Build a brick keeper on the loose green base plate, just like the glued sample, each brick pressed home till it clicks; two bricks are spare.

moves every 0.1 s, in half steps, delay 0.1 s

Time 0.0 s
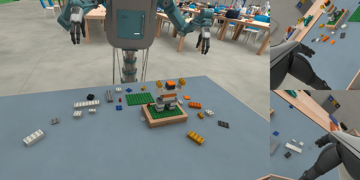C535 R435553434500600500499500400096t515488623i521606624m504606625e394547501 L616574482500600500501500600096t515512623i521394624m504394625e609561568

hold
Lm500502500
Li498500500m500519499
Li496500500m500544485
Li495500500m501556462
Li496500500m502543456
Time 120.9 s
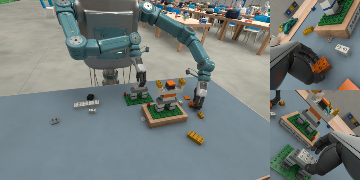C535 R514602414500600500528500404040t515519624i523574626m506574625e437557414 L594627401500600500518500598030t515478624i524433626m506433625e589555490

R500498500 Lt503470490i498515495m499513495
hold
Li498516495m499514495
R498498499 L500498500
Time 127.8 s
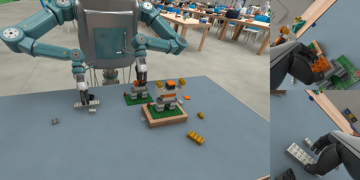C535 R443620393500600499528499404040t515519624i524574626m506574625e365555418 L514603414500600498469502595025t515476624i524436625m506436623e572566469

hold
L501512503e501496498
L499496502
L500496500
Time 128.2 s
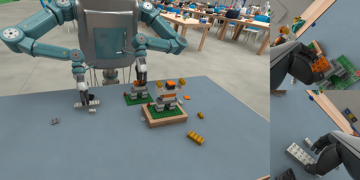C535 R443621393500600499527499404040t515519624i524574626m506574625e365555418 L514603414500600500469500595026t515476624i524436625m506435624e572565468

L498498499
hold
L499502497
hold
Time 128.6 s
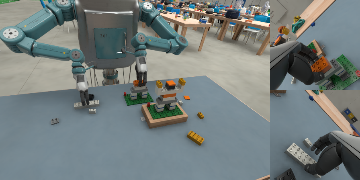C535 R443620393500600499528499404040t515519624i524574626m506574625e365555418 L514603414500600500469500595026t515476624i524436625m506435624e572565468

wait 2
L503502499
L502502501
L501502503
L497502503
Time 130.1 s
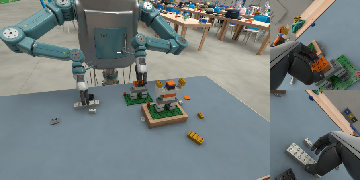C535 R443620393500600499528499404040t515519624i524574626m506574625e365555418 L514604414500600499469501595026t515476624i524436625m506436624e572566469

hold
hold
hold
R502512501 L502512501t501484496i499507498m500506498
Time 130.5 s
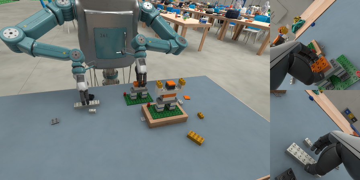C535 R443620393500600499528499404040t515519624i524574626m506574625e365555418 L514605414500600499469501595025t515477624i524436625m506436624e572566469

R502524501 L502502501t500499500i500500501m500501500
R502530501e507508499 L502502501t500501500i500499500m500499500
R502528501t500503500i500496500m500498500 L502502501t500501500i500498500m500499500
R502520501t500505500i500494500m500496500 Lt500501500m500498500
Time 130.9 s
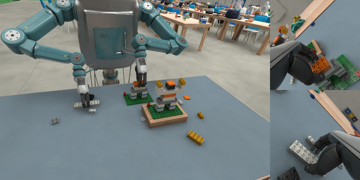C535 R444626394500600499528499404040t515519624i524573626m506574625e366557418 L514604414500600500469500595030t515479624i524434625m506434624e572566469

R500510500m500496500 L500500500t500502500i500497500m500497500
R500504500t500504500i500494500m500496500 L500490500t500505500i500492500m500493500
Rt500504500i500494500m500496500 L500476500t500504500m500493501
Rt500499500i500499499m500496500 L500462500t500501500
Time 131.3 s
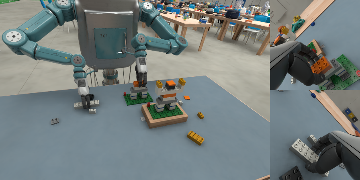C535 R444627394500600499527499404030t515523624i524567626m506569625e366558418 L514602414500600500469500595040t515482624i524428625m506428624e572566468

Ri499500499m500496500 L500454500e503478484
Rt500501500i499497499m501500500 L500460500t500498500e503478484
Rt501514498i499491499m500497499 L500472500
Rt502525493i499487497m500492496
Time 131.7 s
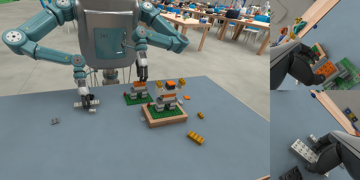C535 R444627394500600499527499404029t515523625i524566625m507567625e366558418 L514594414500600500469500595040t515481624i524426625m506426625e573562465

Rt503532489i498484495m499487495
Ri497483495 L500500500
Rm499486495
Ri497482494
Rt504529490 Lt500503501i499495501m500504498
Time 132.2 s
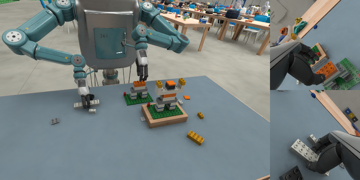C535 R444627394500600499528499404026t514526624i523566626m506567625e366558418 L514593414500600500469500595040t515481624i524426625m506426625e572562465

Lt500513502i497485502m499517488
Lt500521501i495479501m499529468
Lt501524499i495475498m500525458
Lt500520497i494482496m501513463
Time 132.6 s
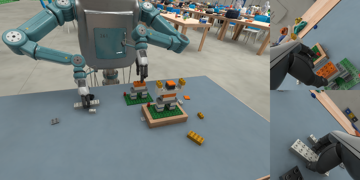C535 R444627394500600499528499404026t514525624i523566626m506566625e366558418 L514593414500600500469500595056t515500626i520404627m505454596e572562465

hold
Li497497499
Lm500500497
hold
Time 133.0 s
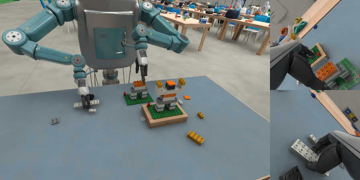C535 R444627394500600499528499404026t514525624i523566626m506566625e366558418 L514593414500600500469500595071t515512623i516396624m506456575e572562465

hold
hold
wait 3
R500490500 L512504497500502500500t500494502i499507502
R502476501 L527508494t500488502i499512502
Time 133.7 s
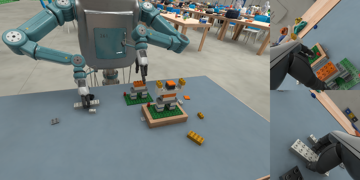C535 R444627394500600499528499404026t514525624i523566626m506566625e366558418 L515594414500600500469500595070t515511623i515395624m506456574e573561466

R510456502500502500500 L544514494500504500500t501484501i500516501
R524444506 L556520492500504500500t500488500i500512500
R547434512 L570524490500506500500t500491499i500510499
R569430517t505530490e564488460 L579528489500508500500t500490500i500511500
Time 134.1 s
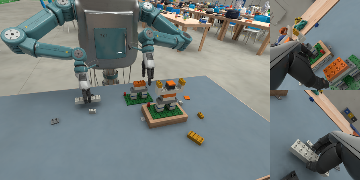C535 R449616395500600499527499404026t514525624i523566626m506566625e369556415 L526598412500600500472500596046t515495624i515413625m506456574e581559475

R584434522e586490455 L586530488499508502500t500486500i500512500
R592440525e599496459 L586532488499508502500t500495500i500503500
R593448526e607500467 L584532487500506500500t501487499i501511499m500500498
R595452527e612496475 L584532487498506499500t500499500i500504500m500500501
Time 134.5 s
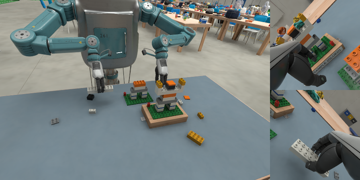C535 R467603400500600499527499404026t516525624i523566626m506566625e389554407 L544604409500600500478500598030t515484624i515422625m506456574e588554488

R599456529e614494485 L584534487498508499500t500498500i500503500m500500501
R601460529e614492494 L584534487500508500500t500497500i500505500m500500501
R602466528e613490502 L582536488500508500500t501486497i502514497m500500497
R602470528e611488510 L579540489500506500500t500498500i500502500m500500499
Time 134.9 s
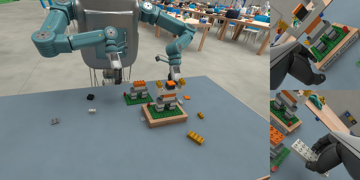C535 R489594406499600500527500404026t516525624i523566626m506566625e414553405 L562612407500600500484500599019t516478624i516431625m506456574e591551495

R603474530501502498500e609474516 L568538491500506500500t499503501i499494501m500500501
R603480530e605450516 L552534492m500500502
R585496525e584452518 L533526495498504499500
R563510517e559478520 L517520497i500499500
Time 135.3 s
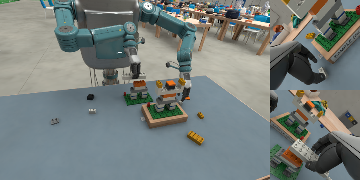C535 R509590413500600500526500403026t516525624i523566626m506566625e435545409 L574619405500600500487500599024t515480625i515426626m506456574e592551496

R534520508 L507510499
R512522503
R500516500 L500500500
R498508499
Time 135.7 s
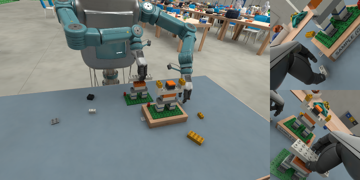C535 R514594414500600500526500403026t516525624i523566626m506566625e439546411 L575620405500600500488500599025t515481625i515426626m506456574e591551496

Rt503530489m500488495
hold
hold
R499506502500496500500
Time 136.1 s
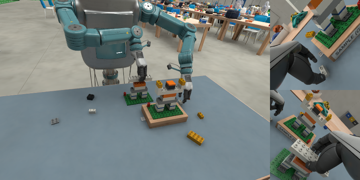C535 R514595414500600500526500403026t515525624i523566626m507566625e439546411 L575620405500600500488500599025t515481625i515426626m506456574e591551496

R497512501500492500500
R497512501500492500500
R499508502
R499506502
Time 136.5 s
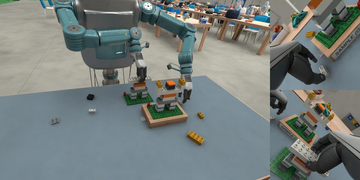C535 R513597414500600500530500405026t515525624i523566626m507566625e438547410 L574620405500600500488500599025t515481625i515426626m506456574e591551496

R500508500
R500510500
R500512500
R500518500
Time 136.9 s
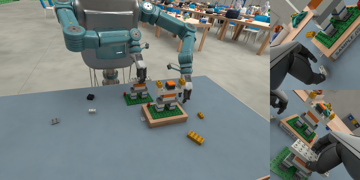C535 R513598414501600500530500405026t515525624i523565626m507566625e437548411 L574620405500600500488500599025t515481625i515426626m506456574e591551496

R500522500
R497528501 L501502498
R497532501
Re499520506
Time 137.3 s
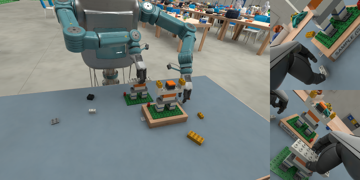C535 R513599414501600499530499405026t515525624i523565625m507565624e437548411 L574620405500600500488500599025t515481625i515426626m506456574e591551496

hold
hold
R497514501t502523493i499487496m499491497 L502512501
R497502501t501508498i500496499m500497499 L503522503
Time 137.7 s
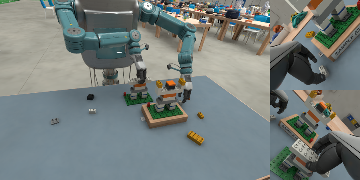C535 R513599414501600500530499405026t515525624i523565625m507565624e437549411 L574621405500600500488500599025t515481625i515426626m506456574e591552496

R499502502t500499500i500501500m500501500 L503532503
R499502502t500499500i499501500 L502532501t501495500i500503500
Rt500499500i499502500m500502500 L500524500t501493500i500506500
R499500502t500498500i500502500m500502500 L498512499t501493500
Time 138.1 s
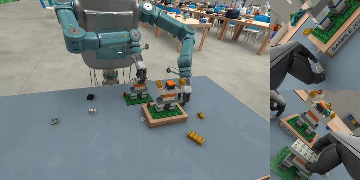C535 R513599414500600500530500405030t515522624i523567626m507567624e437549411 L575627406500600500488500599020t515477625i515428626m506456574e590554496

R499490502t500495500i500507500m500506500 L500504500t500494500i500506500
R500476500i500508499m500507500 Lt500498499i500501499
R501462498t500498500i500505499m500505500 Lt500491498i501509498m500500499
R501454498i500502500m500502501 Lt501484495i502516495m500500497
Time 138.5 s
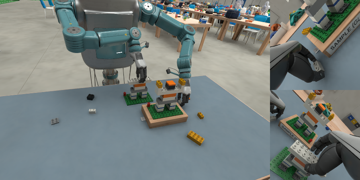C535 R513594414500600500530500405041t515518624i523574625m507574625e437547410 L575628406500600500488500599016t515474625i515431625m506456574e590555496

R500460500e505470494 Lt502478493i503521493
R499474502e504470495 Lm500500497
R500488500 Lm500500497
R500496500 Li502520494m500500497
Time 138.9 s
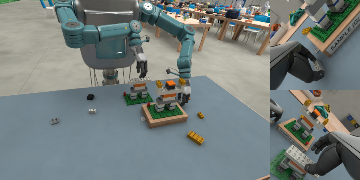C535 R513588414500600500530500405041t515519624i523575625m507574625e438542409 L575628406500600500488500599013t516473624i516432625m506456570e590554496

Lm500500497
hold
Lm500500497
Rt500497501i500504501m499496498
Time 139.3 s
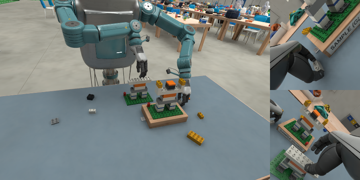C535 R513588414500600500530500405041t515519624i523575625m507574625e438542409 L575628406500600500488500599013t516472624i515432625m506456567e590554496

Rt500488502i498515502m498483487
Rt500477501i496525500m499471467 Lm500500497
Rt500474498i494523498m500475458
Rt500480497i494517496m501487464
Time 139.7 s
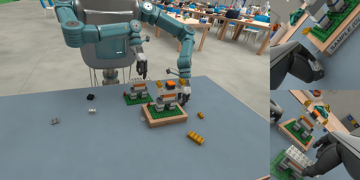C535 R513588414500600500530500405059t515498626i520598626m505546595e438542409 L575628406500600500488500599013t516472624i515432625m506456564e590554496

Rm501497484 Lt501480494m500499499
Rm501498493
Rm500500496
hold
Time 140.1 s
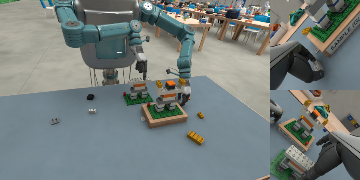C535 R513588414500600500530500405072t515488623i516606624m506543576e438542409 L575628406500600500488500599014t515472624i515432625m506455563e590554496

Rm500501498
hold
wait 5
R491500496500494500500t500504501i499489502 L500490500
R481502489500488500500t500510502i499484502 L497478501
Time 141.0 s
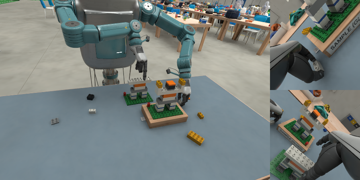C535 R513588414500600500532500405071t515488623i516604624m506544574e437542409 L575627406500600500488500599014t515472624i515432625m506455563e590554496

R469506482500482500500t500513501i499483501 L490462502500498500500
R461512478500476500500t500513500i500488500 L478450505499496502500
R451520472500470500500t500510500i500489500 L460436511500494500500
R444524469500466500500t500511500i500488500 L445428515502492501500
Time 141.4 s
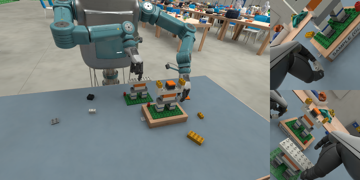C535 R505591409500600500547500412046t515503624i515585625m506544574e424543404 L570617407500600499485501599014t515472624i515432625m506455563e592551498

R440526467500466500500t500513500i500490500e405498482 L435428517502492501500
R440526467500464500500t500511500i500495500 L430432519500492500500e503486488
R442526468502464501500t500504500i500499500 L427438522500492500500
R442526468502464501500t500502499i501493499m500500499 L423440520502492501500
